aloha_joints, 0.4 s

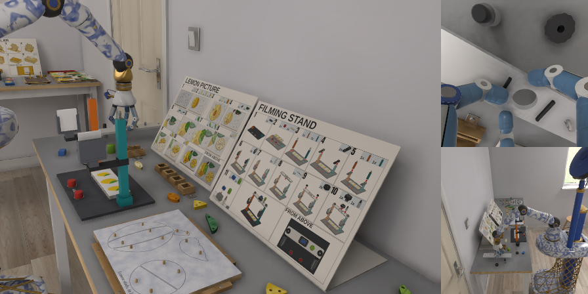R joints -4 57 11 79 -13 46 20, 604 102 52, -1 0 -100, 100 -2 -1, 38, tips 0 -16 131, 32 6 139, -32 5 139. Torso joints 589. Base. Camera 167 -1270 476, 51 79 -33, 85 -53 4
[-0.065, 0.991, 0.192, 1.370, -0.219, 0.809, 0.344, 0.27, 0.000, -0.016, 0.131, 0.032, 0.006, 0.139, -0.032, 0.005, 0.139, 0.589, 0.000, 0.000, 0.000]

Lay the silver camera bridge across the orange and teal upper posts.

[-0.055, 0.786, 0.161, 1.448, -0.136, 0.920, 0.493, 0.16, 0.000, -0.016, 0.130, 0.003, 0.002, 0.125, -0.002, 0.001, 0.126, 0.589, 0.000, 0.000, 0.000]
